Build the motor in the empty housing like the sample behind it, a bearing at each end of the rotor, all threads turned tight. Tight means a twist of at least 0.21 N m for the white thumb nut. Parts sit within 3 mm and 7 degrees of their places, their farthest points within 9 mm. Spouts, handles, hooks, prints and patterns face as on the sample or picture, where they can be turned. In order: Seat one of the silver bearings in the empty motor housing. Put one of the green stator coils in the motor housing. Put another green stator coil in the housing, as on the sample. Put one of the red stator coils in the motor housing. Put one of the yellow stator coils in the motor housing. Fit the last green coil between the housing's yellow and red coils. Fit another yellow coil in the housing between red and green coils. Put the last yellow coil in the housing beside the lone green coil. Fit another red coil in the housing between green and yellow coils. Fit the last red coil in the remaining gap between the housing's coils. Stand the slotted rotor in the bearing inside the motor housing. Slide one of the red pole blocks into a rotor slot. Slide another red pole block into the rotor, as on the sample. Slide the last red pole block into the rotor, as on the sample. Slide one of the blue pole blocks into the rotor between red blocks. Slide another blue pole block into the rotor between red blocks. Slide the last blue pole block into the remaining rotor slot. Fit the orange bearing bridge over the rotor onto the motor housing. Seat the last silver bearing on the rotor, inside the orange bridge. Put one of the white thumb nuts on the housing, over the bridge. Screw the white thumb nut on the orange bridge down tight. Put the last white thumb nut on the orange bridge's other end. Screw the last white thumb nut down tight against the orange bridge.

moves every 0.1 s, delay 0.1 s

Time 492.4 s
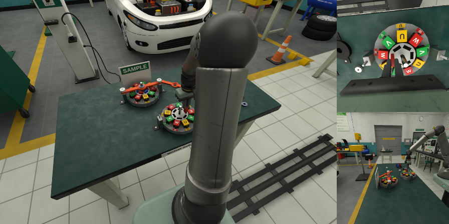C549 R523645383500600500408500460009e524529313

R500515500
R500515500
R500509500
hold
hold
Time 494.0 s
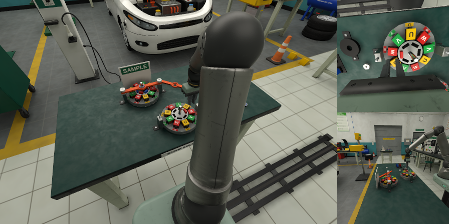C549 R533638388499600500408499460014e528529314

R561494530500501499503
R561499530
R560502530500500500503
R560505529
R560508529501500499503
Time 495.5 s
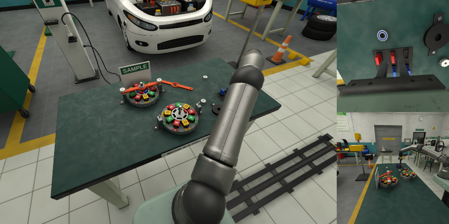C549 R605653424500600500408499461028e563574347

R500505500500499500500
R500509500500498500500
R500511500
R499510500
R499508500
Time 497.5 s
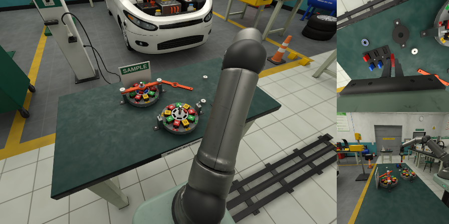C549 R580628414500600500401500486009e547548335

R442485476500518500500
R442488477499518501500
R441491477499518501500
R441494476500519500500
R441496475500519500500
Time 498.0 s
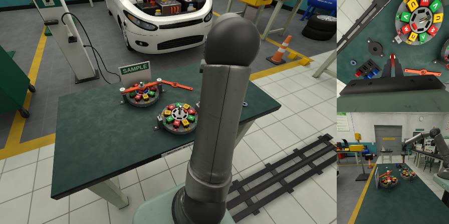C549 R548622401500600500402500520009e530533320

R441499476499518500500
R441505477499518501500
R442510477500518501500
R452516480500515500500
R465522486500512500500
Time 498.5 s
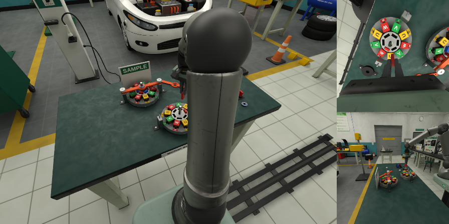C549 R516624388500600500415500552009e518526307

R481532493
R494537497500502501500
R500531500
R501521500500500500500
R500510500
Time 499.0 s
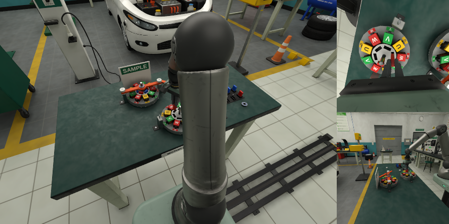C549 R509641385500600500419500559009e514528311

hold
hold
hold
hold
R501505500
R501511501
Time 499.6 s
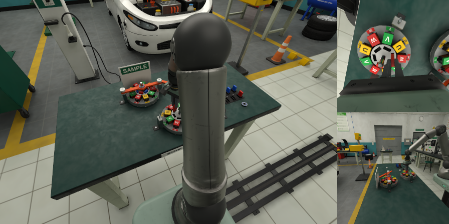C549 R509642385500600500419500559009e514529313

R500515501
R500515500
R500515500
R500514500
R500509500
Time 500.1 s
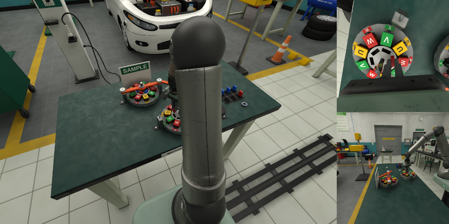C549 R509650385500600500419500559009e513531317

hold
hold
hold
R500501500500500500510
R500501500500500500505
R500499500
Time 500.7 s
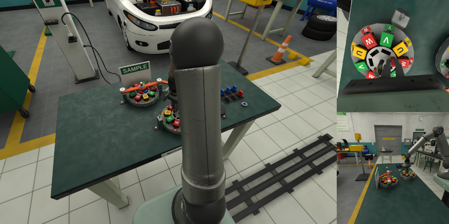C549 R509651385500600500419500559019e513532318

R500491500
R500481500
R501468500
R504458502501499500500
R518457508501495501500
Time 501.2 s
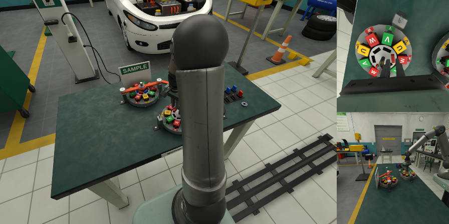C549 R509643385500600500419500559014e514529313

R535462514501490501500
R549472520502487500500
R555480523502485500504
R559487525502484500500
R561492525503483500500
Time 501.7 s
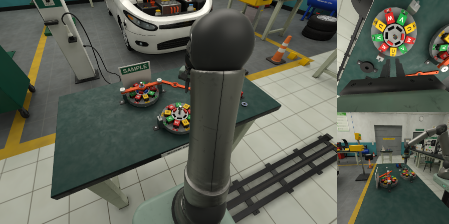C549 R529624393498600503409497542018e522527310

R561496524504483500500
R561500525503483500505
R560503525503483500500
R560505525504483499500e535521523
R560508525504483499500
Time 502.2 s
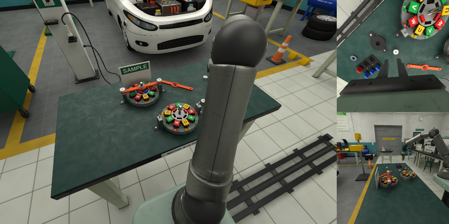C549 R563623407496600508401495511023e536535322

R561512525503484499505
R559516525504484499500
R558519523504484499500
R556525522504485499500
R551532522504486499500
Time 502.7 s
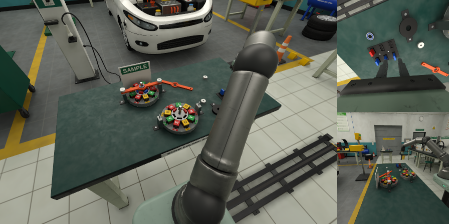C549 R596630421494599512402497479028e557553336

R542538518503488498500
R531541514502491498500
R517534508502495499500
R506523503
R501510501
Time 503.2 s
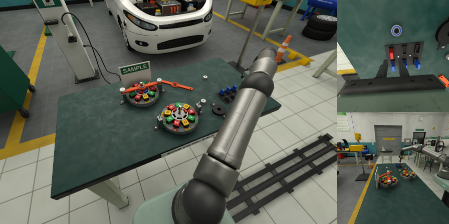C549 R616649429493599515408499460028e572579344

R500504501
hold
hold
R499505500
R499511500
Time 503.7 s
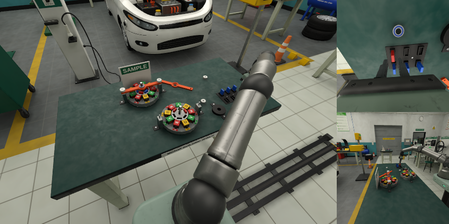C549 R617652429493598516408500460028e572580345

R500513500500499500500
R500512500
R500508500
R500504500500500500472
hold
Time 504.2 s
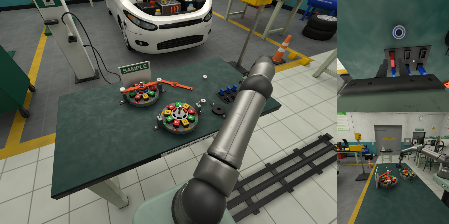C549 R616658429493598516409500459028e573582345

hold
hold
R500499500
R500493500
R499484500
R496472498500499500500
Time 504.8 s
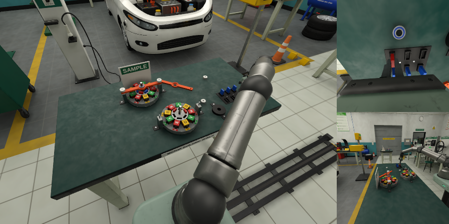C549 R616657429493598516409500459009e573581345

R490464494500497500500
R477458487500493500500
R464458480499490499500
R455463475499487499500
R450471472499485500500
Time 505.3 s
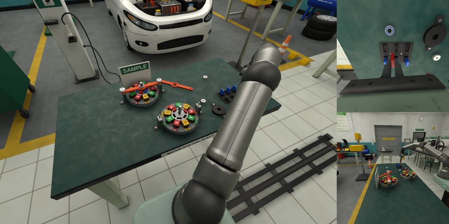C549 R607638424492599515413501451009e566563338

R448477471499485500500
R447481470498484500500
R445485470498484500500
R445488470499484500500
R445490469499483501500
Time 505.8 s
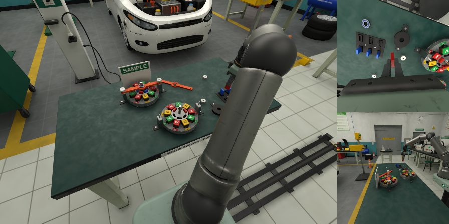C549 R578625408490599511431501428009e551539322

R445492469499483501500
R444494469500484501500
R444496469500484501500
R444499469500483501500
R445502470500483501500
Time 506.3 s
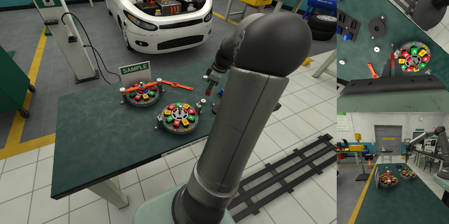C549 R547621390486599507457500410009e538526305

R445506469500484501500
R447510470500485501500
R457516476500487501500
R469522483500490501500
R484531491
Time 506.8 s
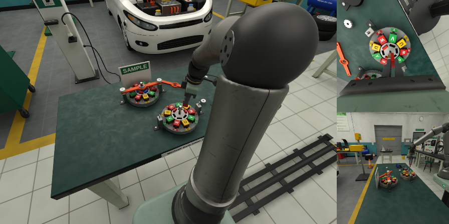C549 R519626374484599503485501401009e530522295

R494536497
R500530500
R501520500500500500500
R500510500
R500503501
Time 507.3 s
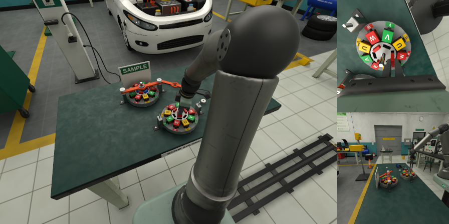C549 R515642372483598502489500401009e531525303

hold
hold
R500505500
R500511499
R500514499
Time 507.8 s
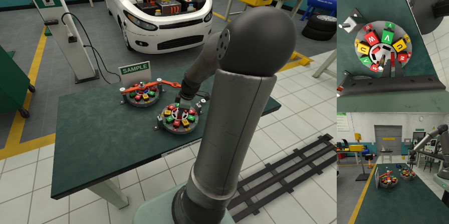C549 R515645372483598502489500401009e531525304

R500515500
R500515500
R500514500
R500509500
hold
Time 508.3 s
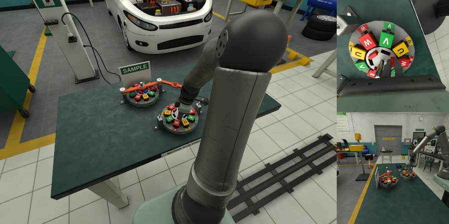C549 R514652372483598502489500401009e533527309

hold
R500500500
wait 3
R500500500500500500510
R500500500500500500505
hold
R500495499
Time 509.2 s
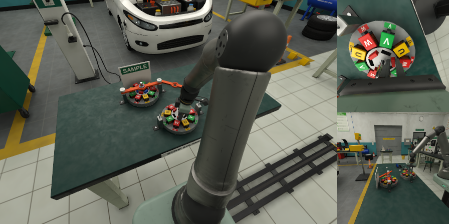C549 R515652372483598502489500401014e533527309

R500487500
R501473500
R502460501
R510456508499504499500
R522459519498509499503
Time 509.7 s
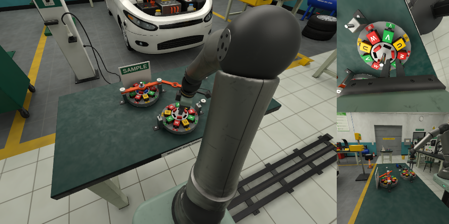C549 R515638372483599502488500401014e531524302

R534468529497513498500
R543477536497517497500
R547486540497519497500
R548492540497519497505
R549497540497520497500
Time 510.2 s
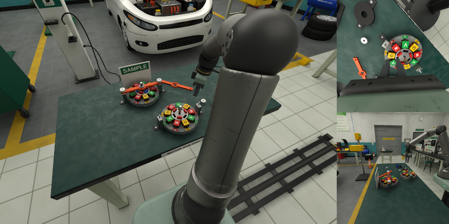C549 R537624390488599501460496409022e534526306

R549501541498520497500
R549506541499519497500
R548510540499519496505
R547515540499520496500
R546519540499519497500
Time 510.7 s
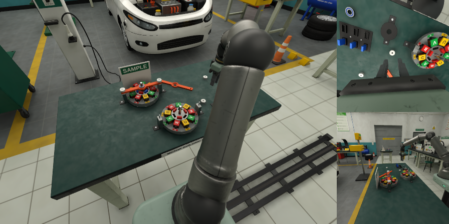C549 R564626413494600500428496430027e543540327

R544526538500518497500
R541533535500517497500
R533539528500513497500
R525543520500509498500
R514536512501506499500
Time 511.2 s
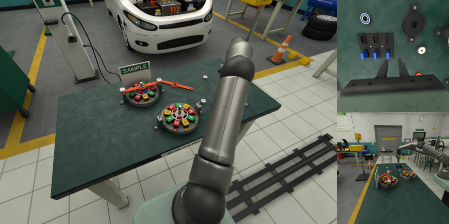C549 R585643431499600499411499455027e552565347

R505525505
R501512501
R500504501
hold
R499500500
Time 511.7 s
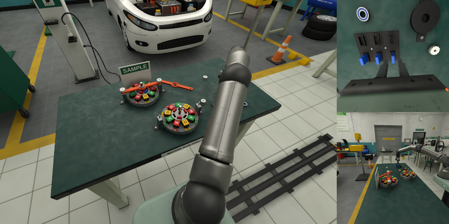C549 R588652433500600500409500458027e555574351

hold
R500504500500501500500
R499508500
R499511500500501500500
R500511501
R500508501
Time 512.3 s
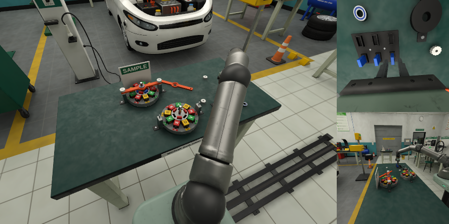C549 R587655433500600500409500459027e555575351

R500504500500500500473
hold
hold
hold
R500499500
R500494500
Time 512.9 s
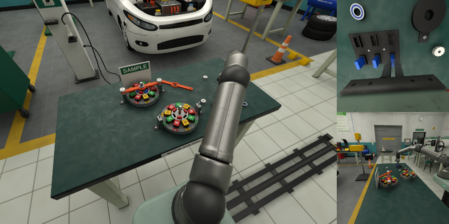C549 R587658433500600500409500460009e555576352

R500487500
R499476499
R496465497
R486457490
R474455482
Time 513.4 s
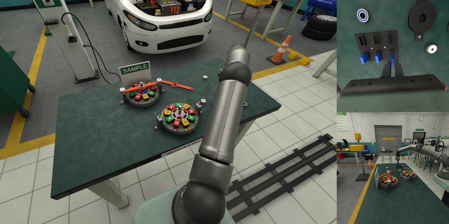C549 R587647433500600500409500460009e554571350

R464458475
R457466470
R454474467499500500500
R452479466
R450484465
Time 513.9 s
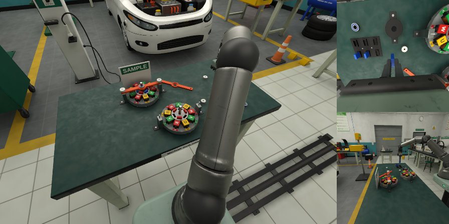C549 R567627419500600501409500460009e542546334

R449487464
R449491464
R449494465
R449497465
R449499464
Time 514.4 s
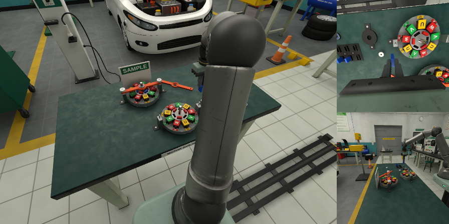C549 R539621399500600500409500460009e529530315

R450504464
R451509465
R458516471
R469522478
R483530488
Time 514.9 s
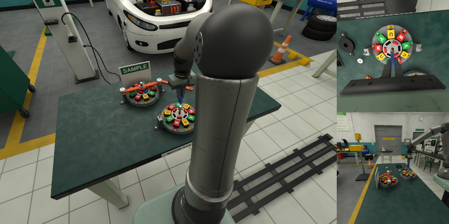C549 R513625380500600500409500460009e522523301

R494536496
R499533500
R500523500
R501511500
hold
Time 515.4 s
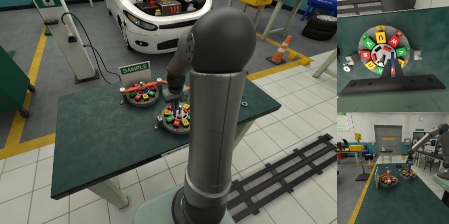C549 R508641376500600500409500460009e520526307

R500500500
hold
hold
R500504500
R499510500
R499514501
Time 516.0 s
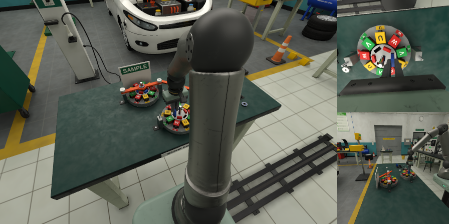C549 R508643376500600500409500460009e520526308

R500515501
R500515500
R500515500
R500510500
R500505500
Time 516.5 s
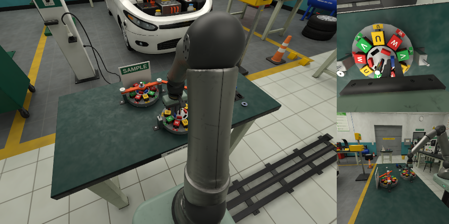C549 R508650377500600500409500459009e519529313

hold
hold
R500501500
R500501500500500501510
R500501500500500501505
hold
